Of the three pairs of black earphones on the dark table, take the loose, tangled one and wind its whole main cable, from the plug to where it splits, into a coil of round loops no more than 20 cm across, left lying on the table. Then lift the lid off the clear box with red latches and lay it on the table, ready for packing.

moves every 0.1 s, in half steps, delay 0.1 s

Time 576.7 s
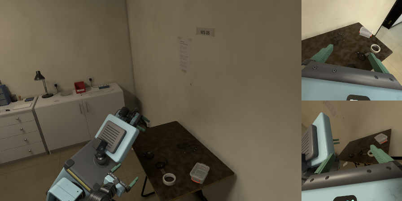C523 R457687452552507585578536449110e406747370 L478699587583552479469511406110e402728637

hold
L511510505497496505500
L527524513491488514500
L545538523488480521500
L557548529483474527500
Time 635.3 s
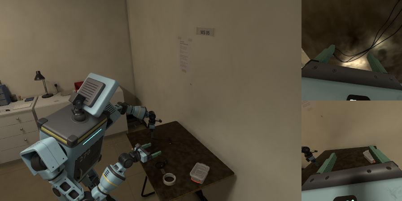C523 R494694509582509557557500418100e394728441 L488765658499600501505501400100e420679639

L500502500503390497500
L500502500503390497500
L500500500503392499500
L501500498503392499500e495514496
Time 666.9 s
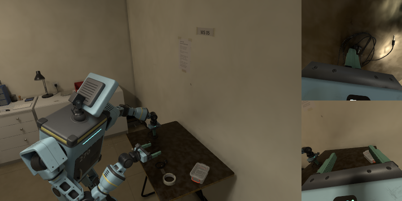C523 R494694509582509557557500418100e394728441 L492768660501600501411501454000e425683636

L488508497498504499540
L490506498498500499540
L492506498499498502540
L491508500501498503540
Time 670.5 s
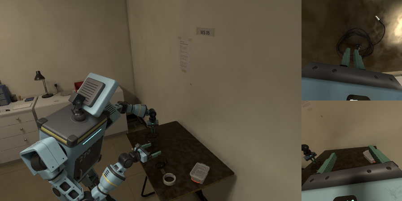C523 R494694509582509557557500418100e394728441 L490761660499600500400500504013e421676639

L505530504500542500500
L503530503500522500500
L502526501500508500500
L500516500
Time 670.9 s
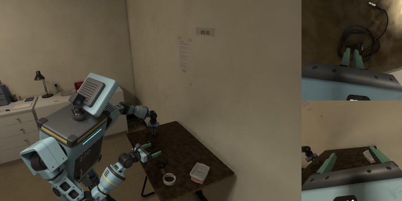C523 R494694509582509557557500418100e394728441 L491767661500600500405500530013e425678638

hold
hold
hold
L500502500500500500540
L500508500500500500540
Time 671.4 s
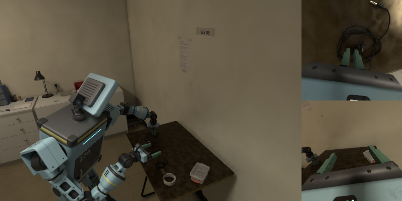C523 R494694509582509557557500418100e394728441 L491768661500600500405500530014e426679637

L498512499500500500540
L494506499500500500540
L491506500500498500538
L491506500
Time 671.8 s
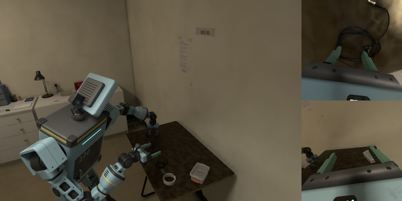C523 R494694509582509557557500418100e394728441 L490769661499600500405499530068e426680637

L491504500
L489504499
L488504501
hold
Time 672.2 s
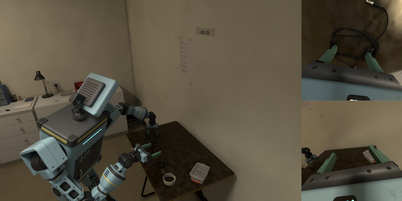C523 R494695509582509557557500418100e394728441 L489769661501600500404501529086e423679638

L493506501
hold
hold
hold
